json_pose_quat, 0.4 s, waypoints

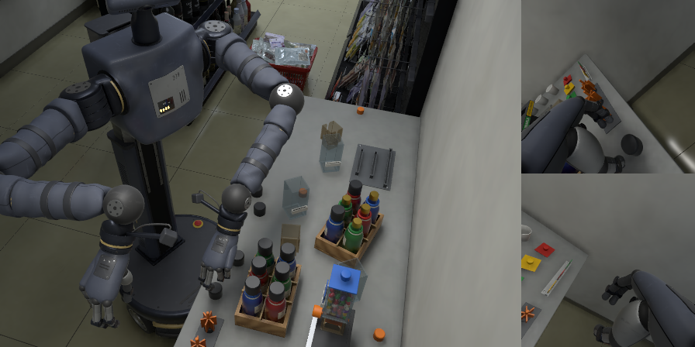R 510 -475 1091, 0 0 -100, 35 -94 0, 38, tips 15 20 125, 23 74 125, 6 74 125, -10 40 66, -22 39 60. L 493 -210 897, 0 0 -100, -31 95 1, 52, tips 15 -13 125, 24 -80 125, 6 -80 125, -9 -40 66, -22 -39 59. Base. Camera 1015 -645 1927, -47 54 -70, 75 67 2
{"right": {"position": [0.510, -0.475, 1.091], "rotation": [0.001, -0.984, -0.177, -0.002], "gripper": 0.038, "thumb": [0.015, 0.020, 0.125], "index": [0.023, 0.074, 0.125], "middle": [0.006, 0.074, 0.125], "ring": [-0.010, 0.040, 0.066], "little": [-0.022, 0.039, 0.060]}, "left": {"position": [0.493, -0.210, 0.897], "rotation": [0.002, 0.155, -0.988, -0.003], "gripper": 0.052, "thumb": [0.015, -0.013, 0.125], "index": [0.024, -0.080, 0.125], "middle": [0.006, -0.080, 0.125], "ring": [-0.009, -0.040, 0.066], "little": [-0.022, -0.039, 0.059]}, "base": [0.000, 0.000, 0.000]}

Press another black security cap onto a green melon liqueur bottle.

{"right": {"rotation": [-0.001, -0.984, -0.179, -0.001], "gripper": 0.039, "index": [0.024, 0.073, 0.125], "middle": [0.006, 0.075, 0.126], "little": [-0.021, 0.039, 0.060]}, "left": {"position": [0.491, -0.214, 0.861], "rotation": [-0.001, 0.156, -0.988, 0.000], "index": [0.024, -0.081, 0.125], "middle": [0.006, -0.081, 0.125], "little": [-0.021, -0.039, 0.059]}, "base": [0.000, 0.000, -0.001]}
